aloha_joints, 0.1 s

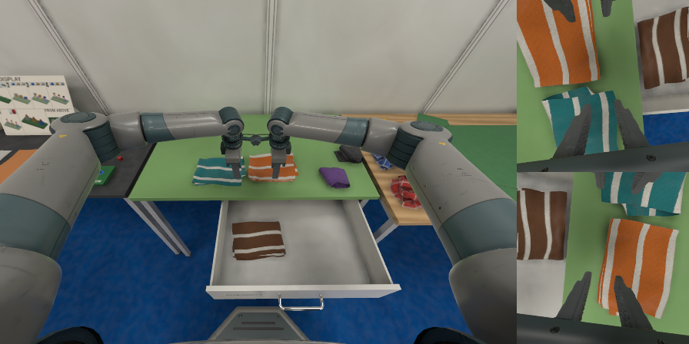R joints 79 22 -91 89 72 -82 -22, 665 -67 882, 13 0 -99, 99 1 13, 40. L joints 82 24 -96 90 75 -78 -20, 665 87 882, 13 0 -99, -99 -1 -13, 40. Torso joints 745. Base. Head 0 48. Camera 136 1 1468, 67 0 -75, 0 -100 0
[1.432, 0.411, -1.680, 1.578, 1.313, -1.364, -0.356, 0.31, 1.371, 0.376, -1.588, 1.553, 1.264, -1.429, -0.376, 0.32, 0.745, 0.000, 0.000, 0.000, 0.001, 0.838]

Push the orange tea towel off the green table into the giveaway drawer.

[1.435, 0.332, -1.688, 1.479, 1.254, -1.324, -0.357, 0.31, 1.373, 0.403, -1.588, 1.503, 1.213, -1.378, -0.441, 0.32, 0.745, 0.000, 0.000, 0.000, 0.001, 0.838]
